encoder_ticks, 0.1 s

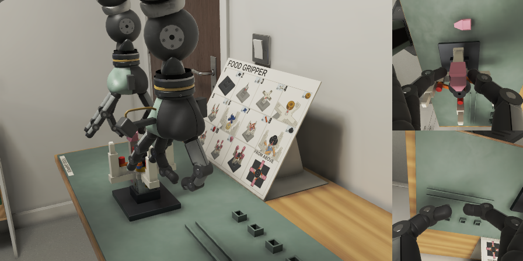R joints 129 58 -127 132 -75 12 53, 402 -290 183, 1 0 -100, -28 96 0, 14, tips 0 -17 129, 23 102 129, 0 15 131, -23 102 129. L joints 117 22 -116 119 -62 16 -2, 430 66 169, -3 -4 -100, 99 -13 -2, 30, tips 0 24 145, 23 -96 135, 0 -23 146, -23 -96 135. Torso joints 779. Base. Camera 172 -856 479, 40 86 -32, 90 -43 -4
3517,2711,599,3552,1196,2184,2648,14,0,-17,129,23,102,129,0,15,131,-23,102,129,3382,2301,733,3402,1338,2232,2023,30,0,24,145,23,-96,135,0,-23,146,-23,-96,135,779,0,0,2048

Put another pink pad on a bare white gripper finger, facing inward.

3518,2711,599,3552,1196,2184,2648,14,0,-17,129,23,102,129,0,15,131,-23,102,130,3391,2304,740,3404,1332,2244,2024,30,0,24,144,23,-103,129,0,-23,147,-23,-100,132,779,0,0,2048
